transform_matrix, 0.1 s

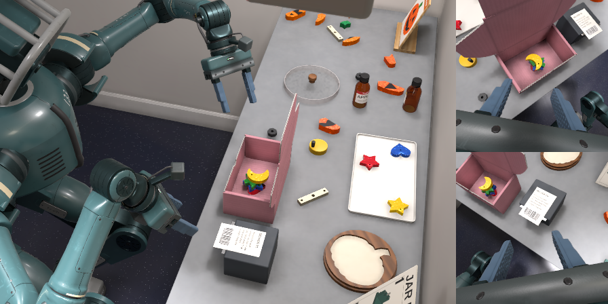R 451 -142 186, 43 39 -81, 68 -73 1, 62. L 474 222 183, 40 -41 -82, -72 -69 0, 62. Base. Camera 720 -854 1127, -17 68 -71, 97 25 1
right matrix: 0.593 0.683 0.427 0.451 0.558 -0.731 0.393 -0.142 0.581 0.005 -0.814 0.186; gripper: 0.062
left matrix: 0.564 -0.722 0.400 0.474 -0.592 -0.692 -0.413 0.222 0.575 -0.004 -0.818 0.183; gripper: 0.062
base: 0.000 0.000 0.000

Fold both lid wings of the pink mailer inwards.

right matrix: 0.593 0.683 0.427 0.463 0.558 -0.730 0.393 -0.131 0.581 0.005 -0.814 0.185
left matrix: 0.565 -0.722 0.399 0.489 -0.592 -0.692 -0.413 0.232 0.575 -0.003 -0.818 0.183
